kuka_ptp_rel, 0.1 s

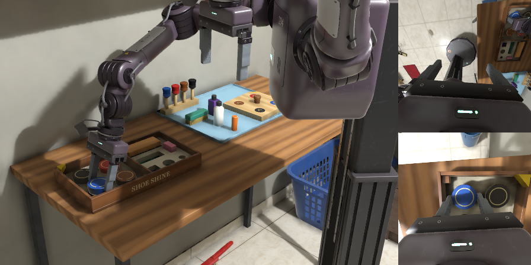R joints 78 23 -100 78 -55 -11 98, 567 -39 45, 23 21 -95, 69 -72 0, 58. L joints 163 43 -106 136 -75 61 -145, 272 132 418, 0 0 -100, 52 -85 0, 110. Torso joints 762. Base. Camera 366 1067 734, -5 -89 -44, -100 5 1

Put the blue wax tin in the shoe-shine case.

R: PTP_REL {A1 -0.23, A2 -0.13, A3 -0.09, A4 -0.29, A5 0.25, A6 -0.04, A7 -0.19}
R: GRIP(48.4)
